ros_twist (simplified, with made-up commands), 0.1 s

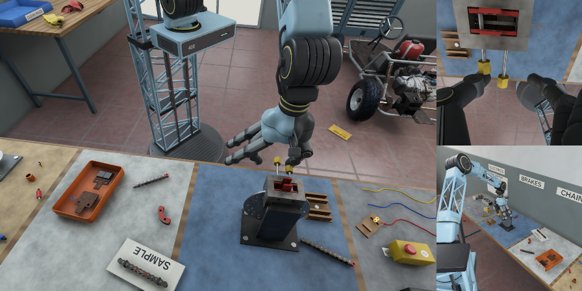R 754 -280 214, 0 1 -100, -80 -60 -1, 60, tips 0 -43 176, 30 124 158, 0 41 178, -30 123 158. Camera 891 -668 676, -45 51 -74, 72 69 3

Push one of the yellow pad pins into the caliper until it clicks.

twist: {linear: {x: 0.023, y: -0.024, z: 0.000}, angular: {x: 0.00, y: 0.00, z: 0.00}}
gripper: {position: 0.060}
thumb: {thumb_x: 0.000, thumb_y: 0.000, thumb_z: 0.000}
index: {index_x: 0.000, index_y: 0.000, index_z: 0.000}
middle: {middle_x: 0.000, middle_y: 0.000, middle_z: 0.000}
ring: {ring_x: 0.000, ring_y: 0.000, ring_z: 0.000}
